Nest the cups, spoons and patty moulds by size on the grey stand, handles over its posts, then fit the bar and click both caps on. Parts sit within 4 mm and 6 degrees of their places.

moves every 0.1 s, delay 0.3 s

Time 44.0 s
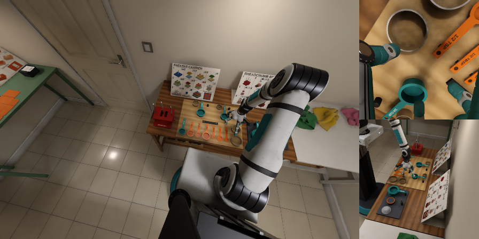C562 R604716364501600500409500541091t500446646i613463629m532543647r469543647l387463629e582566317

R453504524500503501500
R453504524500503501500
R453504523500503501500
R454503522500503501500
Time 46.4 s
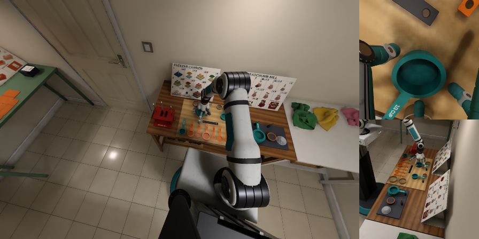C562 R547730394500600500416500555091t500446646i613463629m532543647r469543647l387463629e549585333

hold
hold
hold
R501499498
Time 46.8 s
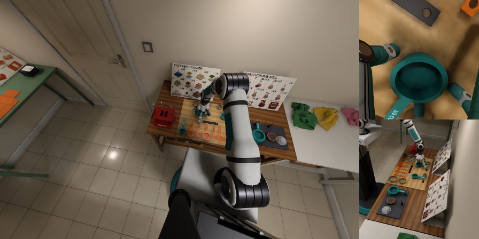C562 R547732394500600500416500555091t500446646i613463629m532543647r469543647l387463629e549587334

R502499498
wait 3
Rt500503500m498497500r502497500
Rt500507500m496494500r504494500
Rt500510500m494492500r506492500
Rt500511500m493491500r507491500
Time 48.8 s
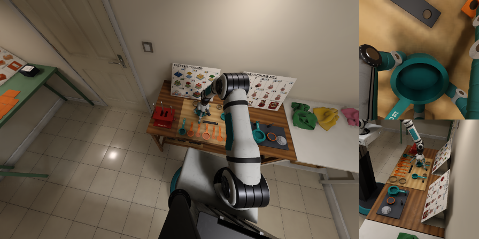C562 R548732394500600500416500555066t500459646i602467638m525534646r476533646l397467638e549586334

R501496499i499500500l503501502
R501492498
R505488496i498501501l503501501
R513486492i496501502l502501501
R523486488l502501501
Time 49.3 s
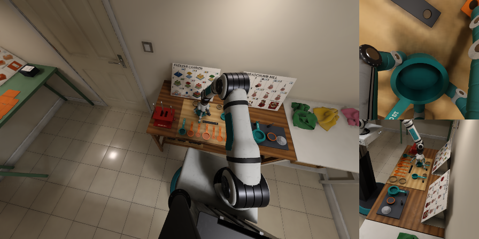C562 R548731394500600500416500555066t500459646i599468640m525534646r476533646l401468640e549586334

R533488483i496501502l504501502
R540491478
R545492475
R547492475
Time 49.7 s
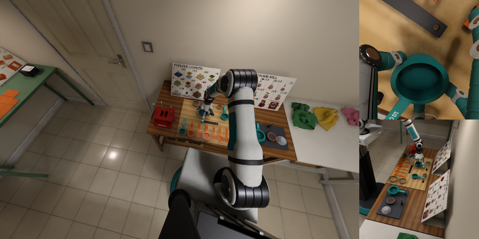C562 R555726390500600500416500555066t500459646i595469642m525534646r476533646l403469641e553581332

R548492475
R548492475
R548492475
R548492474
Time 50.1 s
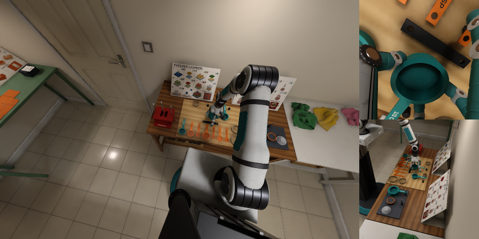C562 R573723380500600501416499555066t500459646i594469643m525534646r476533646l407470643e563574328

R548492474
R547492475
R547492475
R548492475
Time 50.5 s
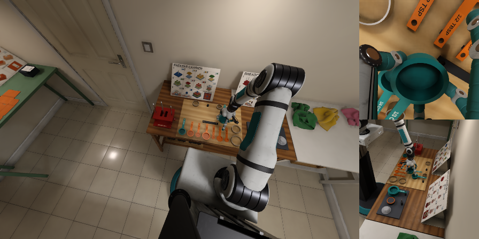C562 R594720370500600501416499555066t500459646i594469643m525533646r476533646l407470643e575569322

R548493474
R547492474
R547492475
R547492475
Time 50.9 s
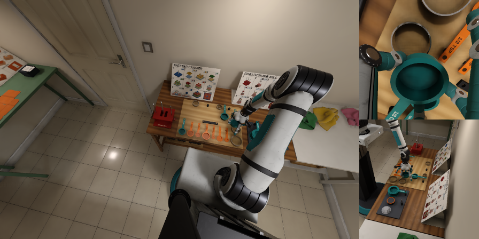C562 R614717359500600501416499555066t500459646i594469643m525533646r476533646l407470643e587566315

R547492475
R546492476
R544494476
R539497479
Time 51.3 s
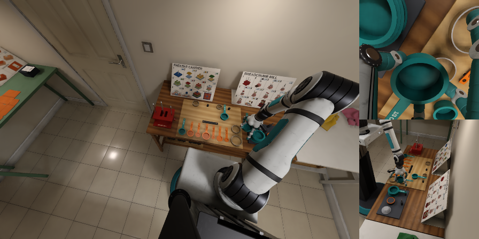C562 R634714349500600501416499555066t500459646i594469643m525533646r476533646l407470643e597565307

R532501483
R522505488
R511508493
R504507497
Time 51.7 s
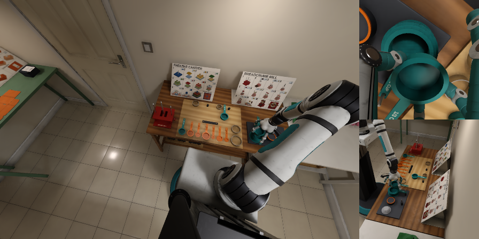C562 R652712339500600501416499555066t500459646i594469643m525533646r476533646l407470643e606567300

hold
R499500499
hold
hold
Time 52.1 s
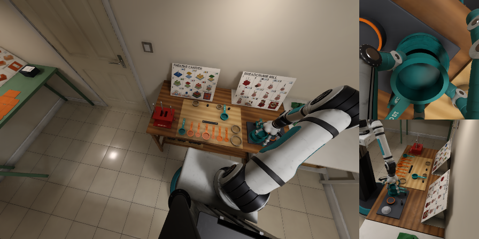C562 R657716337500600500416500555066t500459646i594469643m525533646r476533646l407470643e610570298

hold
hold
R498499500
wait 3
R499500500499499500500
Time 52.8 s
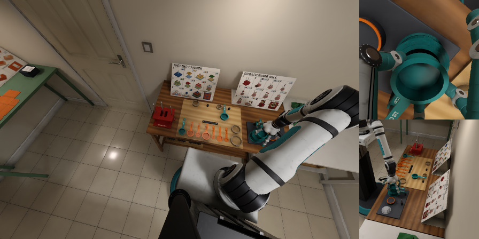C562 R657716337500600500416500555066t500459646i594469643m525533646r476533646l407470643e610570299

R498502500498499500500
R498503500
R499504499
R500505499
R500507499
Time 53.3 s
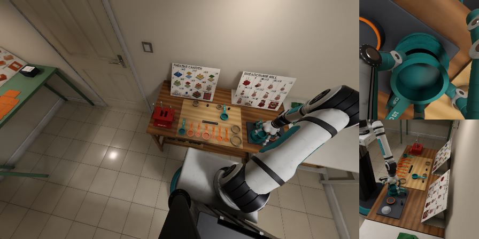C562 R656716337500600499416500554066t500459646i594469643m525533646r476533646l407470643e610571299

R500507499
R499506499
R499504499
R499502499
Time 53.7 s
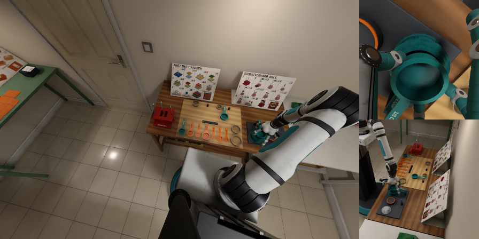C562 R656719337500600498416501554066t500459646i594469643m525533646r476533646l407470643e611573300

hold
hold
R499500499t500504499m498496499r501497499
Rt500501500m499499500r500499500
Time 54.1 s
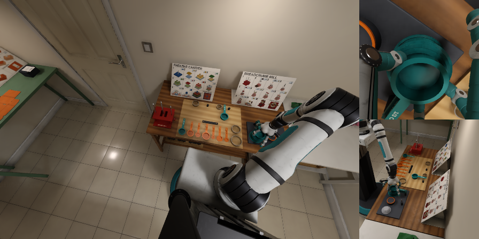C562 R656721337500600498416501554066t500459646i594469643m525533646r476533646l407470643e611575301

Rt500499500m500501500r500501500
Rr500501500
Rm501501500r499501500
Rt500499500m501501500r499502500
Rt500497500m502503500r498504501
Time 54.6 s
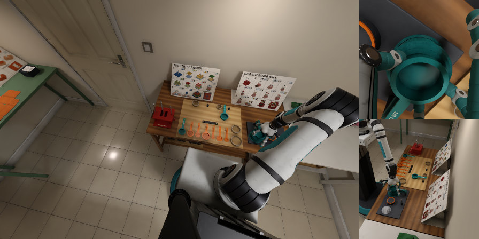C562 R656721337500600499416501554068t500458646i594469643m525534647r476533646l407470643e612575301

Rt500493500i506498496m503505500r495507501l494498496
Rt500495500i512496493m503504500r494508501l488496493
Ri515495490r494508501l485495490
Ri512497491r498502500l488496491
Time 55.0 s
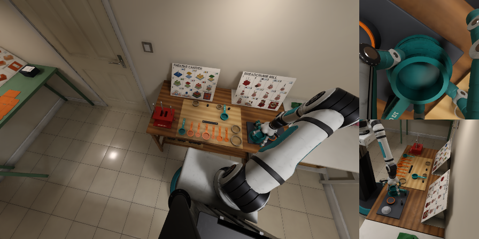C562 R656721337500600499416501554072t500455646i594469643m526536647r475535646l407469643e612575301

Ri506498494r501499500
R500500499i504499496
Rl496499496
Ri506498494
R499495499i504499496
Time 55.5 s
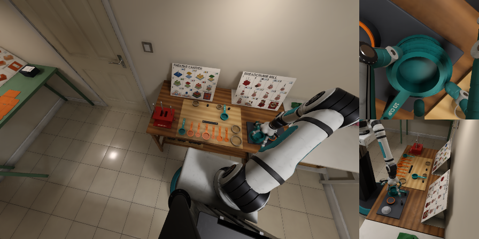C562 R656721337500600498416501554083t500451646i609465633m529539647r470542647l392465634e612575301

R499489500
R496482502i504499496
R491478505i504499496
R480481514i504499496
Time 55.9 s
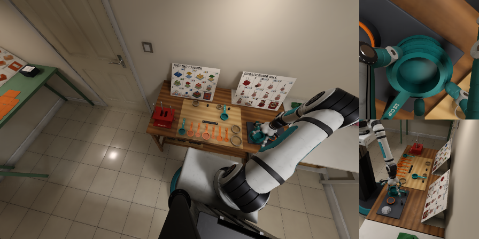C562 R656721337500600498416501554082t500451646i609465633m529539647r471540647l392465633e611575301

R469488523
R462496530
R459502532
R458505532501500500500
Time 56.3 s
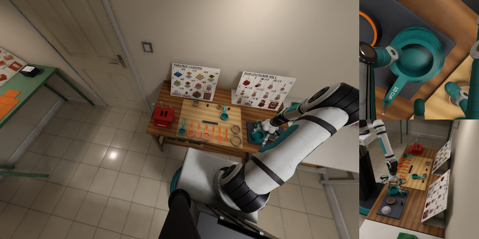C562 R652714340500600499416501554082t500451646i609465633m529539647r471540647l392465634e607569301

R458505532
R458505532
R459505532
R459505532
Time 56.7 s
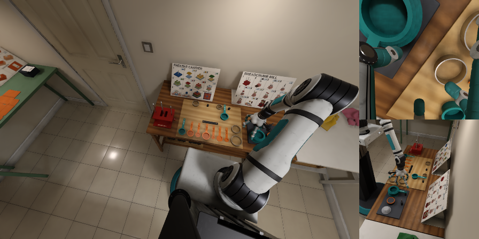C562 R636714354500600499416501554082t500451646i609465633m529539647r471540647l392465634e598568309

R458506532
R460506531501500501500
R463507528
R470509523501501500500
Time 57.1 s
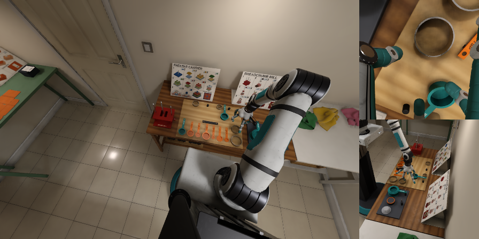C562 R618716368501600499416501554082t500451646i609465633m529539647r471540647l392465634e589571317

R478511518
R487511510
R494510503
R499506500
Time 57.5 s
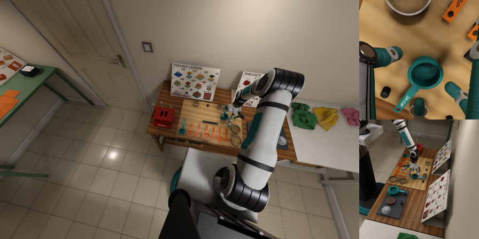C562 R602720381501600499416501555082t500451646i609465633m529539647r471540647l392465634e580576324

hold
hold
hold
hold
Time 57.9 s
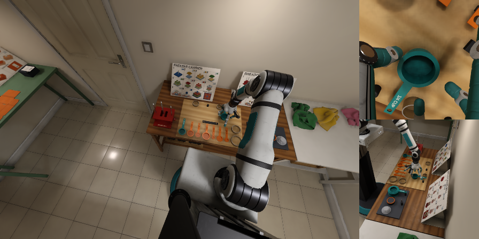C562 R599724384500600499416501555082t500451646i609465633m529539647r471540647l392465634e578580327

hold
R502499498
hold
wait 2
R500504499501500501500
